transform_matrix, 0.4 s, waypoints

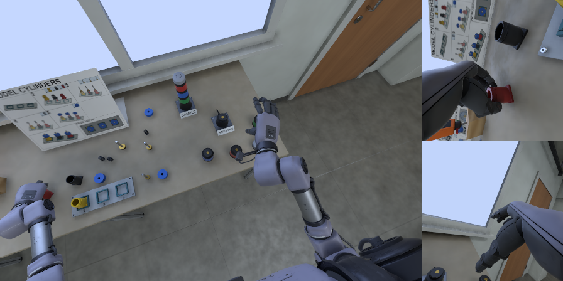R 457 -266 1124, 72 -12 -68, 57 -46 68, 96, tips 15 -12 123, 26 105 124, 5 106 125, -16 106 122, -40 102 103. L 518 650 889, 18 57 -80, -95 31 0, 31, tips 15 -23 124, 22 -70 125, 5 -68 125, -11 -41 63, -27 -38 56. Base. Camera 213 -19 1685, 34 -12 -93, -34 -94 0
right matrix: 0.397 0.570 0.719 0.457 0.881 -0.456 -0.125 -0.266 0.257 0.683 -0.683 1.124; gripper: 0.096; thumb: 0.015 -0.012 0.123; index: 0.026 0.105 0.124; middle: 0.005 0.106 0.125; ring: -0.016 0.106 0.122; little: -0.040 0.102 0.103
left matrix: -0.246 -0.952 0.184 0.518 -0.760 0.307 0.573 0.650 -0.602 0.001 -0.798 0.889; gripper: 0.031; thumb: 0.015 -0.023 0.124; index: 0.022 -0.070 0.125; middle: 0.005 -0.068 0.125; ring: -0.011 -0.041 0.063; little: -0.027 -0.038 0.056
base: 0.000 0.000 0.000

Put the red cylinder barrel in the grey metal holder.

left matrix: -0.246 -0.952 0.184 0.518 -0.759 0.307 0.574 0.650 -0.602 0.001 -0.798 0.910; gripper: 0.016; thumb: 0.016 -0.034 0.122; index: 0.022 -0.063 0.124; middle: 0.005 -0.063 0.123; ring: -0.011 -0.041 0.059; little: -0.027 -0.038 0.053
